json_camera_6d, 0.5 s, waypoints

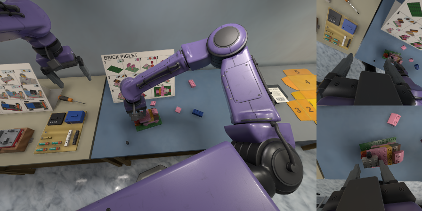R -106 47 651, 0 54 84, 95 -25 16, 57. L -329 -101 486, 0 54 84, 92 -32 21, 94. Base. Camera 694, 0 -54 -84
{"right": {"position": [-0.106, 0.047, 0.651], "rotation": [-0.301, -0.804, 0.513, 0.954, -0.253, 0.164], "gripper": 0.057}, "left": {"position": [-0.329, -0.101, 0.486], "rotation": [-0.383, -0.779, 0.497, 0.924, -0.322, 0.206], "gripper": 0.094}, "base": [0.000, 0.000, 0.000]}

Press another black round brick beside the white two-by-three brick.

{"right": {"position": [-0.156, 0.156, 0.630], "rotation": [-0.302, -0.804, 0.513, 0.953, -0.254, 0.164], "gripper": 0.057}, "left": {"position": [-0.330, -0.100, 0.485], "rotation": [-0.382, -0.779, 0.497, 0.924, -0.322, 0.206], "gripper": 0.094}, "base": [0.000, 0.000, 0.000]}
